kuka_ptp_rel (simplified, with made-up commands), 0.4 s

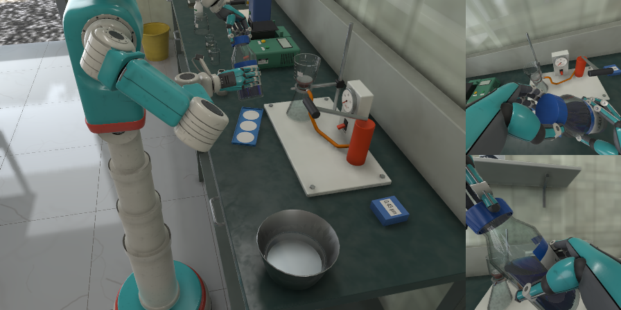R joints 61 39 -102 132 143 85 -29, 335 -14 266, 67 65 -37, 74 -51 44, 59, tips 9 -6 82, 15 63 84, 3 63 83, -8 63 81, -19 61 71. L joints 140 36 -129 129 74 -49 140, 331 40 334, 9 -56 -82, -87 -44 21, 39, tips 10 -6 82, 14 -55 83, 2 -55 83, -9 -50 80, -18 -50 72. Torso joints 515. Camera 129 -867 741, 15 75 -65, 98 -20 0

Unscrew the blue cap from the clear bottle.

R: PTP_REL {A1 0.00, A2 0.02, A3 0.00, A4 0.21, A5 -0.03, A6 0.15, A7 -0.12}
R: GRIP(43.9)
L: PTP_REL {A1 -3.82, A2 -6.66, A3 6.55, A4 -13.55, A5 26.18, A6 -15.20, A7 9.17}
L: GRIP(23.8)
